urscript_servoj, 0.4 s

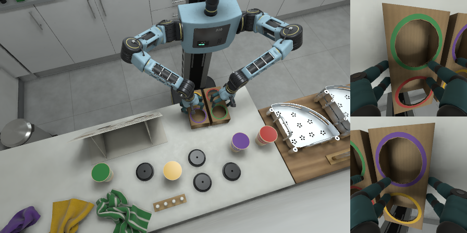R joints 121 48 -124 110 115 -64 138, 447 -154 60, 0 23 -97, 3 -97 -23, 67, tips 18 -41 130, 19 43 129, -19 43 129, -19 -45 130. L joints 115 22 -116 100 -64 58 -22, 442 -1 58, 1 -25 -97, 2 -97 25, 71, tips 18 44 129, 19 -43 129, -19 -43 129, -19 44 129. Torso joints 623. Base. Camera 945 -323 1087, -41 5 -91, 16 99 -2
servoj([2.1059, 0.8389, -2.1672, 1.9157, 2.0041, -1.1162, 2.4138]) # right
rq_move(101) # right
set_thumb([0.018, -0.041, 0.130]) # right
set_index([0.019, 0.043, 0.129]) # right
set_middle([-0.019, 0.043, 0.129]) # right
set_ring([-0.019, -0.045, 0.130]) # right
servoj([1.9994, 0.3847, -2.0238, 1.7503, -1.1158, 1.0107, -0.3781]) # left
rq_move(94) # left
set_thumb([0.018, 0.044, 0.129]) # left
set_index([0.019, -0.043, 0.129]) # left
set_middle([-0.019, -0.043, 0.129]) # left
set_ring([-0.019, 0.044, 0.129]) # left
set_torso([0.623])
set_base([0.000, 0.000, 0.0000])

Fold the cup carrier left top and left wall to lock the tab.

servoj([2.0514, 0.7403, -2.1684, 1.6551, 2.0240, -1.2232, 2.2128]) # right
rq_move(107) # right
set_thumb([0.018, -0.038, 0.130]) # right
set_middle([-0.019, 0.042, 0.129]) # right
set_ring([-0.019, -0.044, 0.129]) # right
servoj([1.9162, 0.2007, -1.9954, 1.4499, -1.0751, 1.0715, -0.4171]) # left
rq_move(128) # left
set_thumb([0.018, 0.043, 0.130]) # left
set_index([0.019, -0.040, 0.129]) # left
set_middle([-0.019, -0.040, 0.130]) # left
set_ring([-0.019, 0.040, 0.130]) # left
